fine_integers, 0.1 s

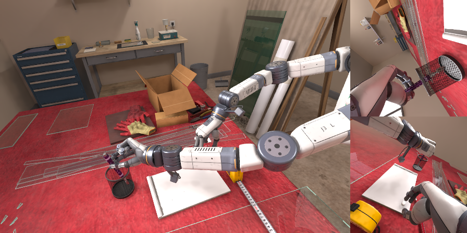R 477 218 62, -16 22 -96, 66 74 6, 20, tips 15 30 123, 24 64 125, 6 66 124, -10 41 65, -21 39 59. L 704 479 139, 69 68 -25, -70 71 1, 10, tips 14 -34 124, 23 -59 125, 6 -59 125, -10 -43 56, -22 -42 51. Camera 266 737 579, 48 -70 -53, -85 -51 -9
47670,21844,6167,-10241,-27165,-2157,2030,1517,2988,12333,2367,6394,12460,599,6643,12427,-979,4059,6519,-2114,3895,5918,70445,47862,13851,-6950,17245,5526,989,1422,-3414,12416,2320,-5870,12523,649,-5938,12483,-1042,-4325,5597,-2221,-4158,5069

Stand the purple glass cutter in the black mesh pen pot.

45783,19647,8710,-10223,-27146,-2146,1550,1567,3521,12244,2320,6226,12430,600,6470,12389,-979,4047,6328,-2121,3893,5720,70134,47677,12221,-6952,17218,5522,0,1538,-5021,11895,2175,-4988,12221,564,-5155,12179,-1055,-4349,5589,-2170,-4165,5097
